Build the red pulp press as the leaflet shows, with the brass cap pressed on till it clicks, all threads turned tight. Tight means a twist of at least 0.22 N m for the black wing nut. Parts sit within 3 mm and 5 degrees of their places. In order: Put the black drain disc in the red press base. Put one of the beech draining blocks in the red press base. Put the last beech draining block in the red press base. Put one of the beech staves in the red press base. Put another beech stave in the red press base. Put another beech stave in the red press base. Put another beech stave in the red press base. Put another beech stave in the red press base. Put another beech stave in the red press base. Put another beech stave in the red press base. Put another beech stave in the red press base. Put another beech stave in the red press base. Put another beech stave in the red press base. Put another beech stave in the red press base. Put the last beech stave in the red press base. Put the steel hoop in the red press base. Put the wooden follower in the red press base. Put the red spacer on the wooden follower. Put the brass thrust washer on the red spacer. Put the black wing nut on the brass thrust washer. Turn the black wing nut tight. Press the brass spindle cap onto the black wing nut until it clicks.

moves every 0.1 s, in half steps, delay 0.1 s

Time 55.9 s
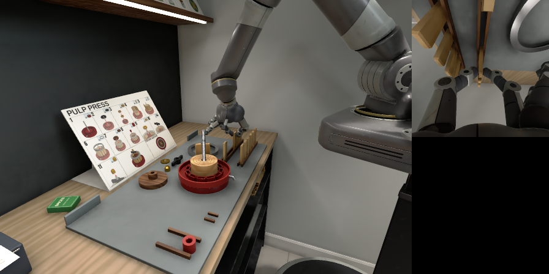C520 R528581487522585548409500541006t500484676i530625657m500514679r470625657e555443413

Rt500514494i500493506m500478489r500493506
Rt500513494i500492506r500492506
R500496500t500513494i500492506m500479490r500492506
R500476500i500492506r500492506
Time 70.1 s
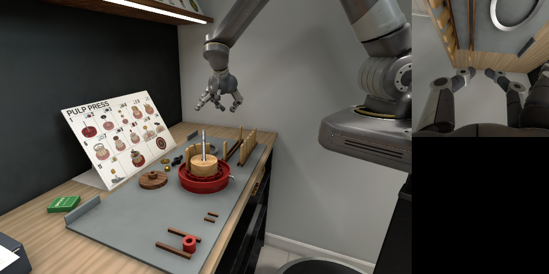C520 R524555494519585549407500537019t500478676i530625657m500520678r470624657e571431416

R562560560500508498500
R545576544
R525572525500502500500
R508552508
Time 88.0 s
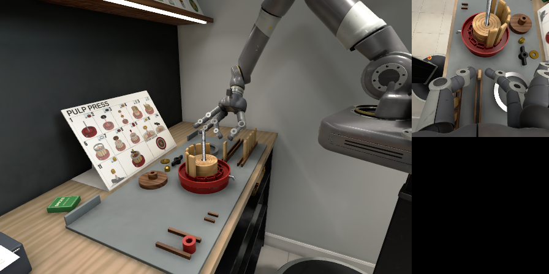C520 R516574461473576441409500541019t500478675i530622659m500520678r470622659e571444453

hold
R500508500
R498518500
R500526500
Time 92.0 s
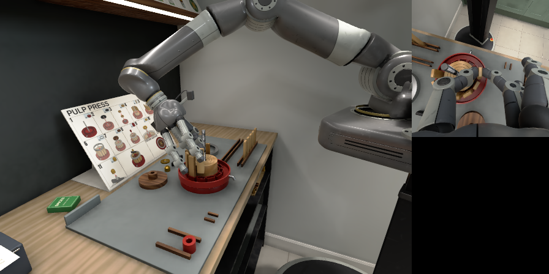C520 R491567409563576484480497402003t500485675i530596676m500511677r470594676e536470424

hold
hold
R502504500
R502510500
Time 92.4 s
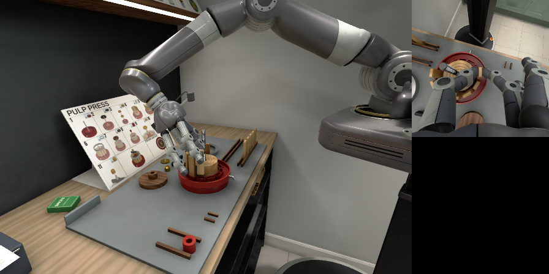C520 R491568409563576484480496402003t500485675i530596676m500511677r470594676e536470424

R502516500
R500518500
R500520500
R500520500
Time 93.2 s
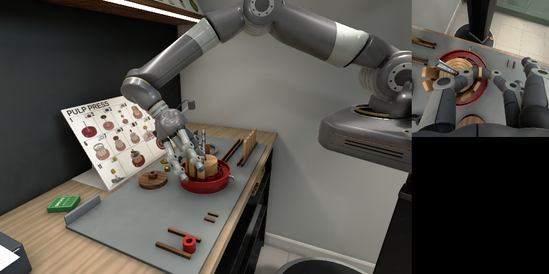C520 R491574410563576484480496402003t500485675i530596676m500511677r470594676e534473424

Rt500509496i500499500m500484493
R500498500t500503499m500495498
R500494500t500499500i500501500m500501500
R500494500t500498500i500501500m500502500
R500492500t500497500m500503500
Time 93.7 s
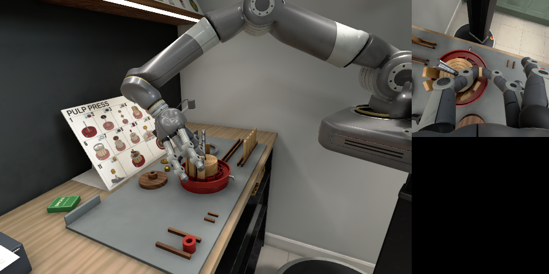C520 R491573409563576484480496402006t500484675i530596676m500513678r470594676e534473424

R500480500t500496500m500503500
R500460500t500494500i500514492m500506500r500514493
R502428500t500496500i500521487r500517491
R503404503500498500500i500520487r500517490
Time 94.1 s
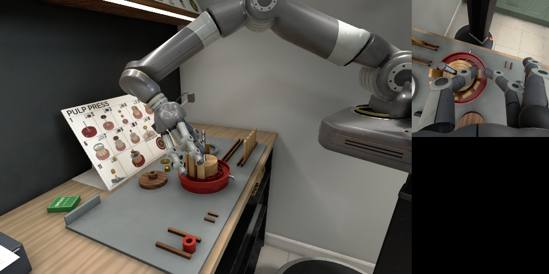C520 R491566409562576484480496402015t500479675i530602673m500518678r470601673e536470424

R509392506500494500500i500514490r500516489e528448484
R522398511500486498500i500510492r500514490
R549430526502468499500i500507494r500511492
R576468545502452499500r500506495
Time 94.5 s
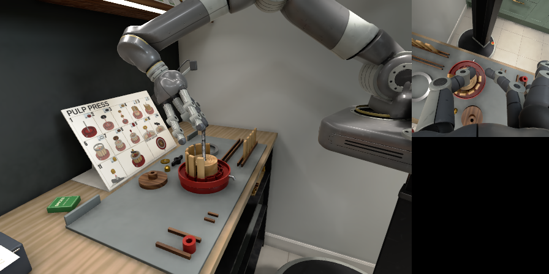C520 R495544412563577490488496401019t500478675i530621660m500520678r470621660e543458422

R587504556502444499500i500502498
R586530560502440499500
R582544563502440499500r500502498
R576546570502440499500
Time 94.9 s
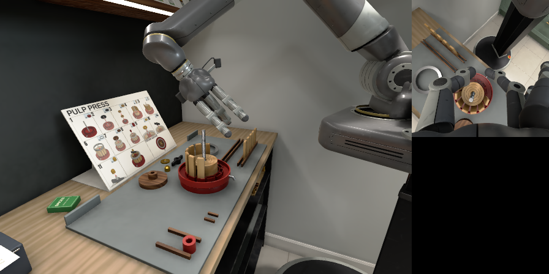C520 R513547424561577518530498405019t500478675i530624657m500520678r470623659e554445421

R568546578502440500500
R560544582502440500500r500503497
R553544587502440500500
R548546590502442500500
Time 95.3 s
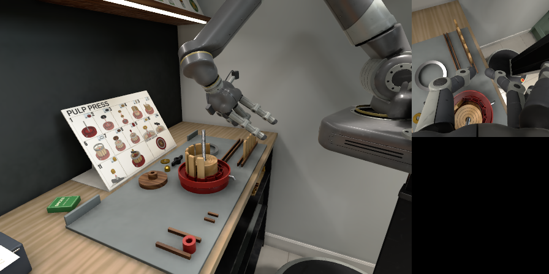C520 R527557442547577544569499427019t500478675i530624657m500520678r470623659e564436422

R542554584501448502500
R535562568500456502500
R521560540500474500500
R509550514500490500500
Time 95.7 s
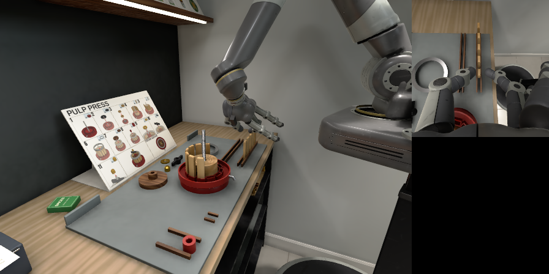C520 R535568459529576558590500456019t500478675i530624657m500520678r470622659e570433424

R501530502
hold
hold
hold
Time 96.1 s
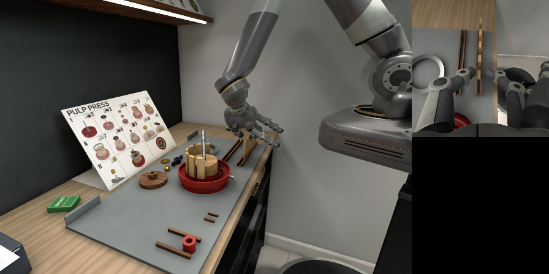C520 R536574460527576559591500458019t500478675i530624657m500520678r470622659e566436426

R500510502
R500520502
R500526502
R500528500t500503500m500496500r500502498
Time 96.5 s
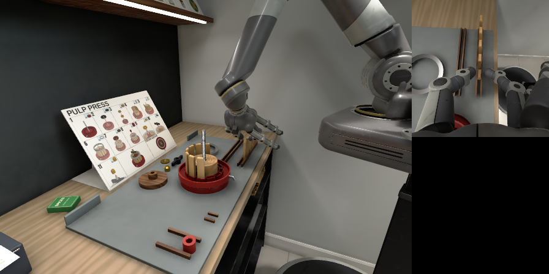C520 R535577460527576558591500458019t500478675i530624657m500520678r470622659e564438426

R500524498
R500518500t500503501m500496500
R500510500t500503501m500495500r500503497
Rt500504500
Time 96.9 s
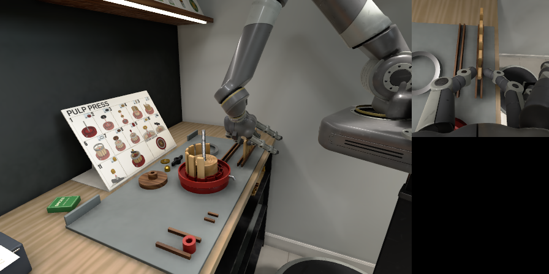C520 R535581460527576558591500458013t500480676i530624657m500516678r470621660e561440427

Rt500505500m500495500
Rt500505500m500495500
Rt500501500m500499500
Rt500505498i500497502m500491496r500502498
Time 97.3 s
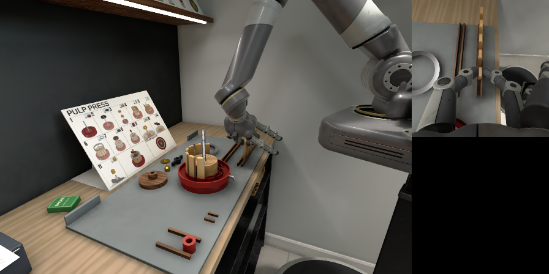C520 R535581460527576558591500458006t500484676i530624657m500513679r470621660e560440427

Rt500510495i500493506m500483492r500498501
Rt500513493i500492506m500478489r500494505
R500498500t500513494i500492506m500480490r500493505
R500492500t500513494i500492506m500479490r500494504
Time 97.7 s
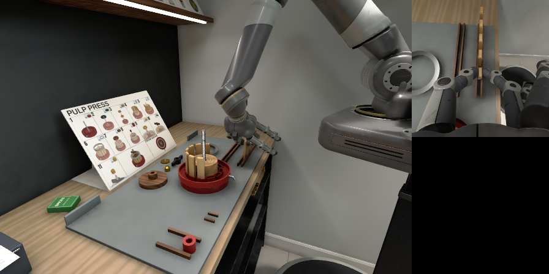C520 R535582460527576558591500458003t500485675i530618663m500512677r470615665e561440427

R500484500t500513495i500492505r500495503
R499470498i500492505r500493505
R496456491i500492505r500492505
R487440468i500492505
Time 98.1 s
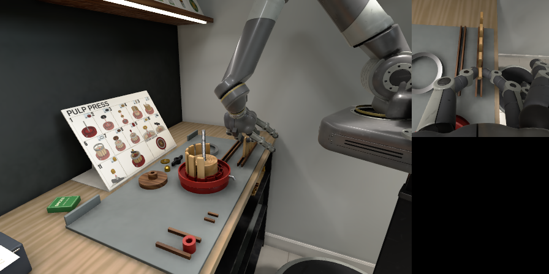C520 R535575459527577558591500458003t500485675i530607669m500512677r470607671e565436426

R476426447i500492504r500499500
R469424431500504500500i500492504r500499500
R469428425500510500500i500493504r500497501
R467442416500522498500
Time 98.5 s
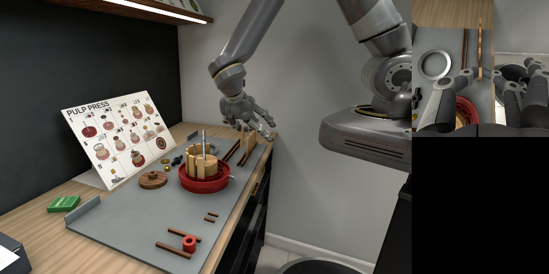C520 R529559445528577557589500455003t500485675i530598674m500512677r470602673e572431419

R465456407499536498500i500496502r500495502
R457470405499546498500r500495502
R450476408499554498500r500495502
R435480419499556498500
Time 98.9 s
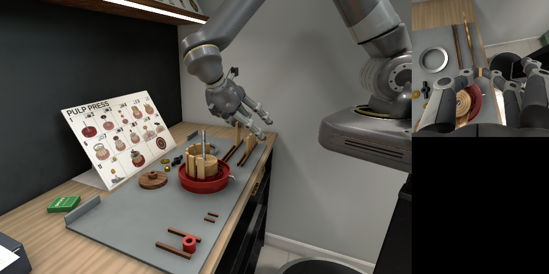C520 R522551427543577547574499433003t500485675i530594676m500512677r470597675e567434415

R419486433499554498500
R412504446497552497500
R416526457499546498500
R441560473498532500500
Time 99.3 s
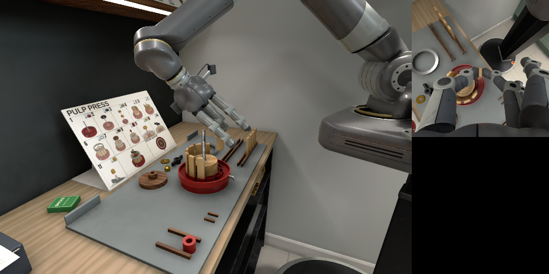C520 R505550412559577525542497409003t500485675i530594676m500512677r470595676e551447414

R470588489500516500500
R490580498
R498556500
R502528500
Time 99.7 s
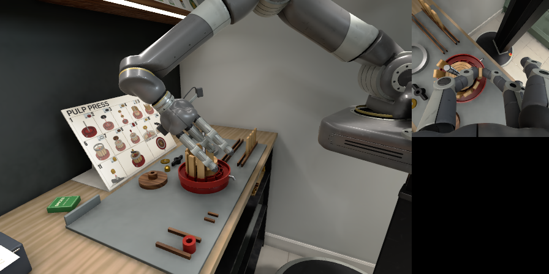C520 R498565409562576519532497405003t500485675i530594676m500512677r470595676e539462414

R501510502
hold
hold
R501506502
R501512502
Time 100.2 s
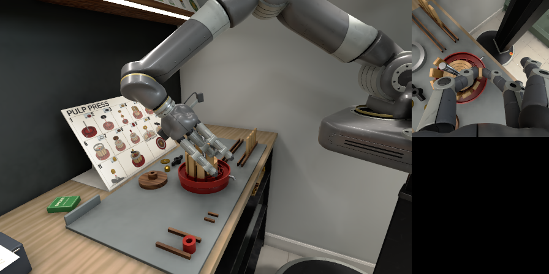C520 R499568409562576519533497405003t500485675i530594676m500512677r470595676e538463414

R500516500
R500518500
R500520500
R500520500
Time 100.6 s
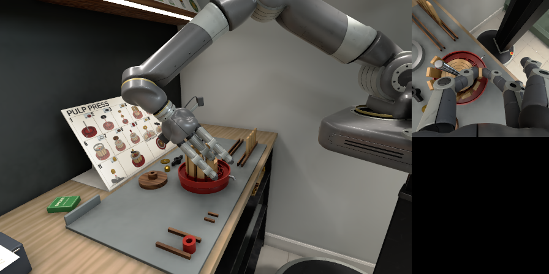C520 R499572409562576519532497405003t500485675i530594676m500512677r470595676e537466415

R500512500
hold
hold
R502498500t500510496m500484493
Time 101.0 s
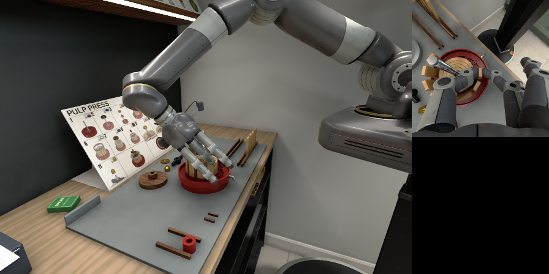C520 R499574409562576519533497405003t500485675i530594676m500512677r470595676e536467415

R500496500t500503499m500494498
R500494500t500499500m500501500
R500492500t500498500m500502500
R502478500t500497500m500503500
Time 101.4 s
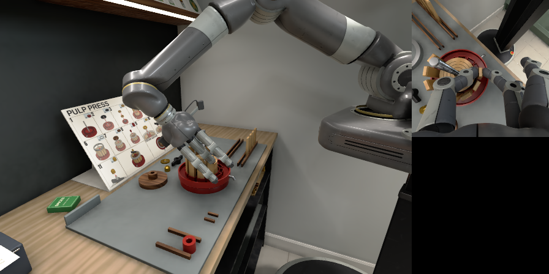C520 R499573409562577519532497405007t500484676i530594676m500514678r470595676e537466415

R500456500t500496500m500504500
R500424502t500494500i500514493m500506500r500514493
R501398502500502500500t500496500i500517491r500520489
R505386505500506502500t500497500i500521488r500520488
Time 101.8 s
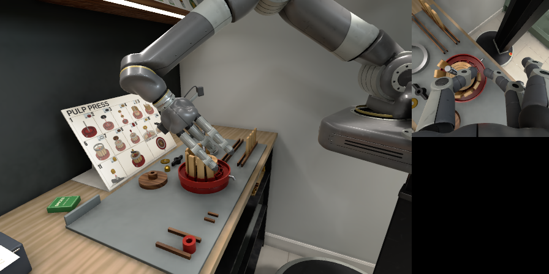C520 R499557410561577518532497405017t500479676i530604672m500519678r470606671e542458414

R513386513499512504500i500518488r500516489
R530398536497528514500i500514490r500511491
R550418557497544522500i500508493r500508493
R568454576499558531500i500504496
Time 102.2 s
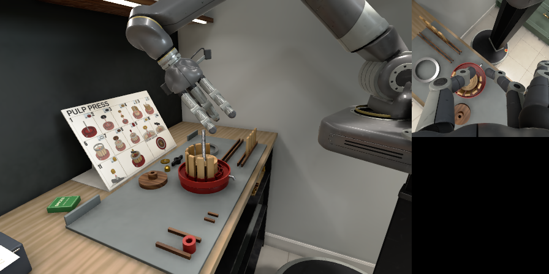C520 R505535417555583505513497401019t500478676i530622660m500520678r470621661e558441420

R576490584500568535500i500504497r500503497
R576516584504570536500i500503497r500503497
R574530586510570535500i500504496
R572536585517570533500i500502498r500503497
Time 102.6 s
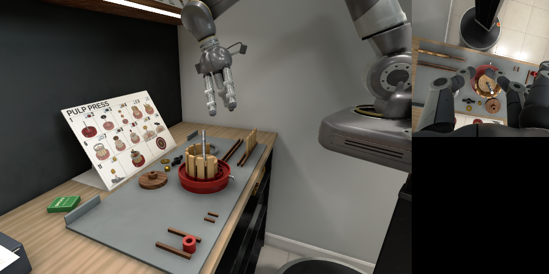C520 R519537432531594487468498405019t500478676i530623658m500520678r470619662e580427424

R570538587521570532500r500503497
R565538590526568529500r500503497
R559538590529568525500r500503497
R549538586530564522500
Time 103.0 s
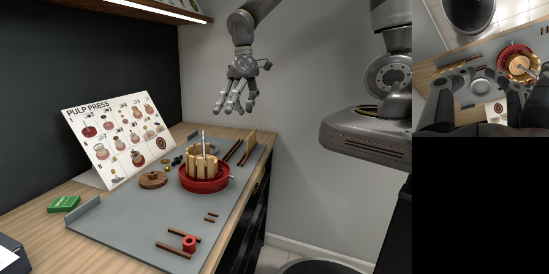C520 R533546452503600494424499435019t500478676i530625657m500520678r470617664e601420419

R542536582531560516500r500505496
R535532576532554512500
R528528571529548507500e488502499
R525528568528546503500r500505496e469506501
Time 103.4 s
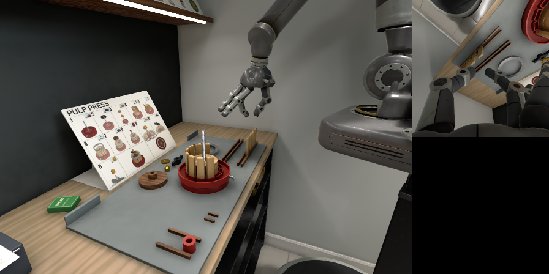C520 R543554472494598519402498480019t500478676i530625657m500520678r470620661e606418417

R522530569529546501500r500504496e451510500
R520528571530546497500e434514501
R520528571530546495500r500504496
R519542575530548493500r500503497
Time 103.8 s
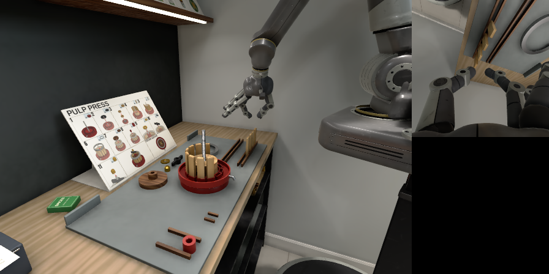C520 R549561487506592538401499517019t500478676i530625657m500520678r470620661e593422418

R519556576529548491500e377552522
R510560554521532491500e397552525
R502552525512514495500r500503497e428540516
R501530506
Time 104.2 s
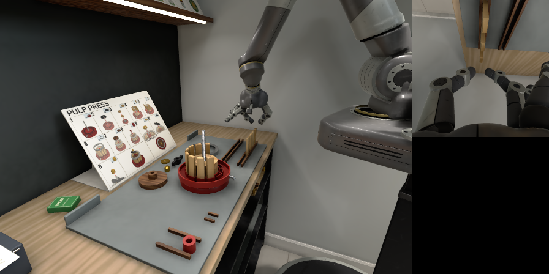C520 R553573499522585547409500542019t500478676i530625657m500520678r470620662e572431423

Rr500503497
R496500501r500503497
Rr500506495
hold
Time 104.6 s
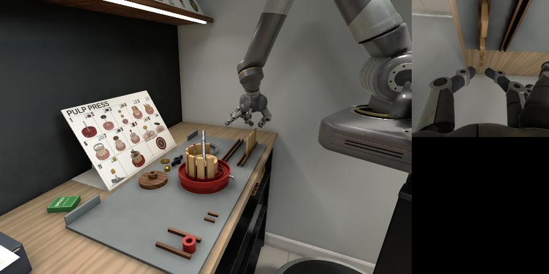C520 R553574499522585548409500542019t500478676i530625657m500520678r470618663e571432423

hold
hold
R498500501
hold
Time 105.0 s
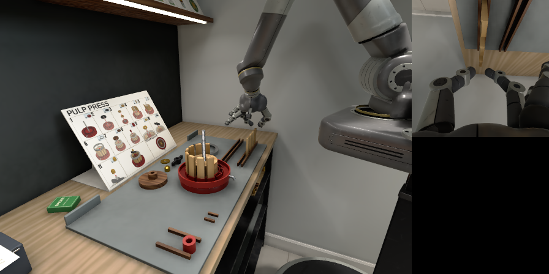C520 R553574499522585548409500541019t500478676i530625657m500520678r470624658e571432423

R500500500
hold
hold
R500508500
R500518500
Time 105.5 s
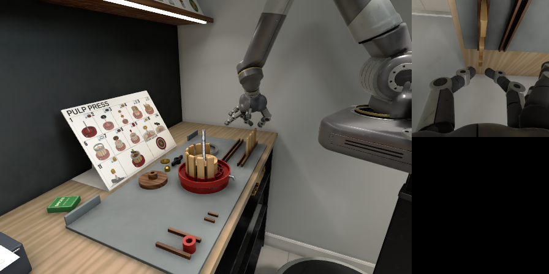C520 R552574499522585548409500541019t500478676i530625657m500520678r470624657e570433423

R500524500
R500526500t500504500m500496500
R500524500t500505500m500495500
R500518500
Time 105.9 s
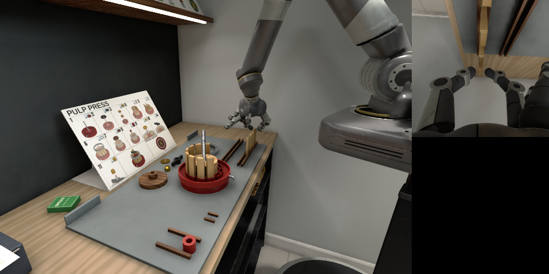C520 R552580499522585548409500542015t500480676i530625657m500518678r470624657e565436424

R500510500t500505500m500495500
Rt500505500m500495500
Rm500495500
Rt500501500m500499500
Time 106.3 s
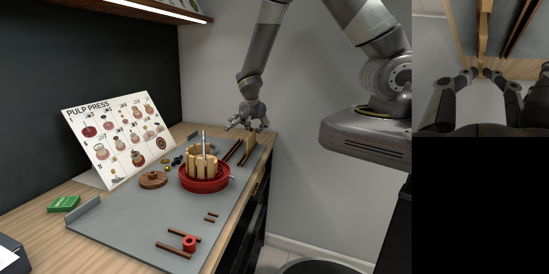C520 R552581499522585548409500541007t500484676i530625657m500514678r470624657e564437424

Rt500505498i500497503m500491496r500499501
Rt500510495i500493506m500483492r500495504
Rt500513494i500493506m500478489r500491508
Rt500513494i500492506
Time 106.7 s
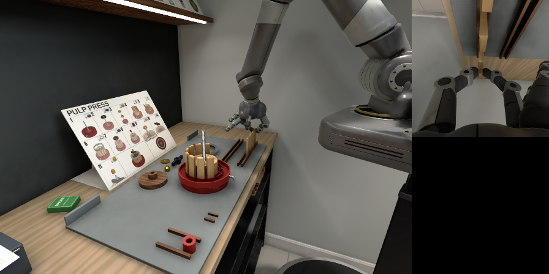C520 R552581499522585548409500541003t500485675i530620661m500512678r470620661e564437424

R500496500i500492506r500492506
R500478500i500492506r500492506
R502452500i500492505r500492506
R502422499t500513495i500492505r500492505
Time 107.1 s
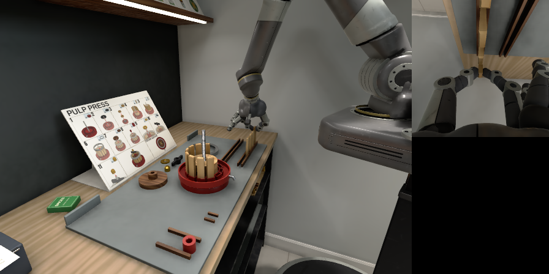C520 R552578499522585548409500541003t500486675i530612667m500512677r470612667e566436423

R499400496500504500500i500492505r500496502
R495392486500516500500i500492505
R490396475500530498500i500492505r500497502
R482418455500552498500i500494503r500494503
